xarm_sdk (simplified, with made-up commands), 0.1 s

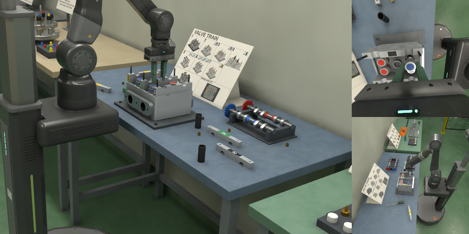R 359 -89 173, 0 0 -100, -100 2 0, 29. Base. Camera -646 -1531 695, 57 74 -36, 81 -59 5
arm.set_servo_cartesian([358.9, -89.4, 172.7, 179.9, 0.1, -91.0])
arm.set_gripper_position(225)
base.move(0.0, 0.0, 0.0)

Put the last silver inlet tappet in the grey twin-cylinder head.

arm.set_servo_cartesian([359.0, -88.5, 161.7, 179.9, 0.3, -91.1])
arm.set_gripper_position(148)
base.move(0.1, 0.2, 0.0)
